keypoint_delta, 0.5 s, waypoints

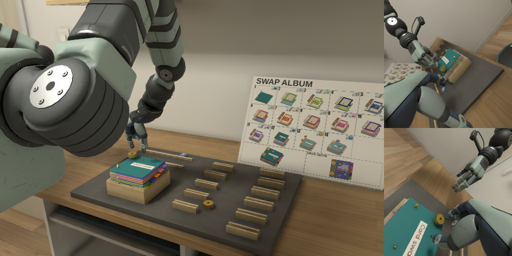R -162 340 832, 0 100 0, -73 0 68, 22, tips 13 15 104, 13 64 105, 6 36 62, -8 33 55. L -315 330 919, 1 100 0, -88 1 47, 81, tips 13 11 103, 20 -89 104, 5 -89 105, -8 -34 55. Base. Camera 470, -1 33 94, 100 3 0

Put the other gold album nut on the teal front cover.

R625503408502500498495500504t500500500i500500500m500501499r500500500 L501500500t500500500i500500500m500499500r500500500 B500500500
